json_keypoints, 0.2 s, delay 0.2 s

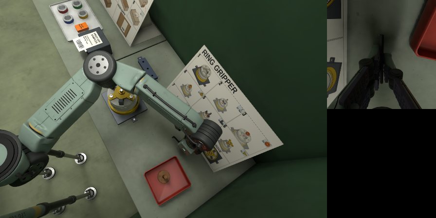R 730 -156 41, -4 5 -100, -96 -29 2, 5. Base. Camera 537 -190 760, 24 27 -93, 90 -42 11
{"arm": {"points": [735.2, -162.6, 160.3, 742.2, -152.5, 40.3, 718.4, -159.8, 40.9]}, "base": [0.0, 0.0, 0.000]}

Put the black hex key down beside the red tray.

{"arm": {"points": [734.9, -161.5, 152.0, 739.3, -152.5, 32.0, 720.0, -158.4, 32.5]}, "base": [-0.1, 0.1, 0.000]}
